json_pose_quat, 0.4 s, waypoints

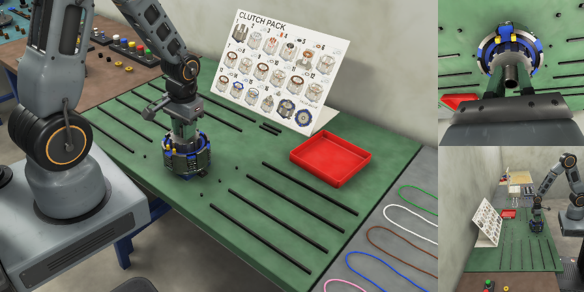R 383 46 120, -1 1 -100, -19 98 1, 26. Base. Camera -61 -631 703, 50 60 -62, 77 -64 -1
{"arm": {"position": [0.383, 0.046, 0.120], "rotation": [0.003, 0.096, -0.995, -0.007], "gripper": 0.026}, "base": [0.000, 0.000, 0.000]}

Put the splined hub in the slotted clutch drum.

{"arm": {"position": [0.383, 0.046, 0.118], "gripper": 0.017}}
